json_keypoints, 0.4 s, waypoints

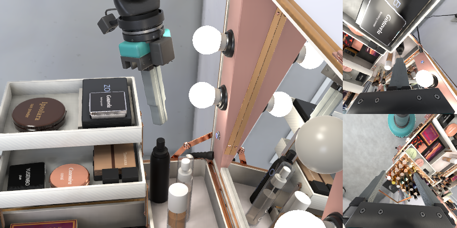R 401 15 1148, 0 0 -100, 0 100 0, 80. L 282 428 996, 24 3 -97, -14 99 -1, 0. Camera 716 -23 1432, -55 61 -57, 72 69 4
{"right": {"points": [400.7, 14.9, 1268.1, 400.7, -35.1, 1148.1, 400.7, 64.9, 1148.1]}, "left": {"points": [253.4, 424.8, 1112.6, 280.6, 437.7, 996.0, 283.3, 417.9, 996.1]}}

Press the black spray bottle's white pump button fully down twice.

{"right": {"points": [400.7, 14.7, 1268.1, 400.7, -35.3, 1148.2, 400.7, 64.7, 1148.1]}, "left": {"points": [255.9, 426.0, 1101.4, 283.0, 439.0, 984.8, 285.7, 419.2, 985.0]}}
